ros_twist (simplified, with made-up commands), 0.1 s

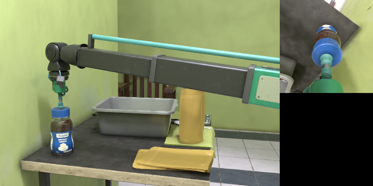R 830 550 173, 0 0 -100, 0 100 0, 0. Camera -190 838 405, 84 -51 -17, -52 -86 0

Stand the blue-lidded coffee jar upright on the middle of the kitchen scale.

twist: {linear: {x: 0.001, y: -0.003, z: -0.022}, angular: {x: 0.00, y: 0.00, z: 0.00}}
gripper: {position: 0.000}
